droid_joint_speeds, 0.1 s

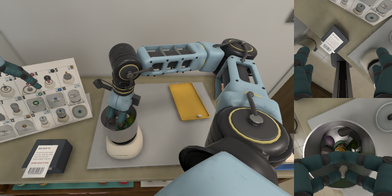R joints 83 72 -76 136 -93 88 -51, 382 -214 209, 18 8 -98, 42 -91 0, 0, tips 19 -6 108, 19 7 108, -19 10 109, -19 -11 110. L joints 110 -13 -104 21 -66 102 -56, 578 0 332, 0 0 -100, 0 -100 0, 112, tips 19 66 131, 19 -66 131, -19 -66 131, -19 66 131. Torso joints 767. Base. Head -46 46. Camera 110 -60 608, 47 -50 -72, -72 -69 0

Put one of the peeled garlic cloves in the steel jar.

[-0.01, -0.03, -0.01, -0.02, -0.01, 0.01, -0.01, 1.00, 0.000, 0.000, 0.000, 0.000, 0.000, 0.000, 0.000, 0.000, 0.000, 0.000, 0.000, 0.000, 0.00, 0.01, 0.00, 0.00, 0.00, 0.00, 0.00, 0.00, 0.000, 0.000, 0.000, 0.000, 0.000, 0.000, 0.000, 0.000, 0.000, 0.000, 0.000, 0.000, 0.000, 0.000, 0.000, 0.00, 0.00, 0.00]
